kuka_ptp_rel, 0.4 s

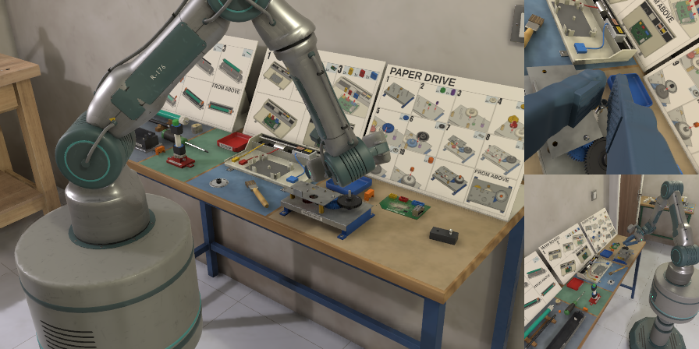R joints 74 40 117 72 69 10, 366 -366 138, 81 37 -45, 50 -84 22, 8. Torso joints 219. Base. Camera -819 -651 741, 83 31 -46, 32 -94 -6

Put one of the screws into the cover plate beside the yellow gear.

PTP_REL {A1 -5.42, A2 0.74, A3 3.28, A4 -5.45, A5 0.87, A6 -5.16}
GRIP(6.9)
